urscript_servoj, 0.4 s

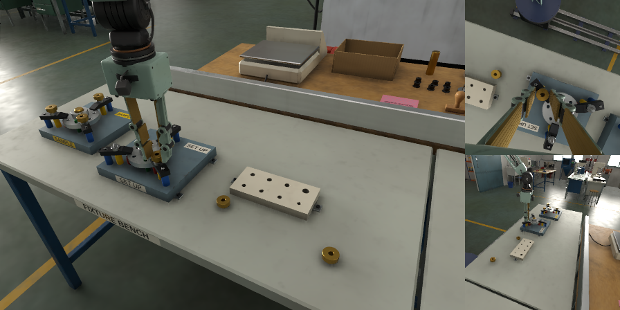R joints -24 42 99 0 40 -168, 762 322 122, 0 0 -100, -20 98 0, 41. Torso joints 159. Base. Camera 287 -204 579, 69 43 -58, 50 -86 -5
servoj([-0.4154, 0.7252, 1.7232, -0.0045, 0.6946, -2.9265])
rq_move(196)
set_torso([0.159])
set_base([0.000, 0.000, 0.0000])

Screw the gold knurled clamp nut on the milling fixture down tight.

servoj([-0.4154, 0.7252, 1.7231, -0.0045, 0.6947, -2.9251])
rq_move(227)
set_base([0.000, 0.000, -0.0003])
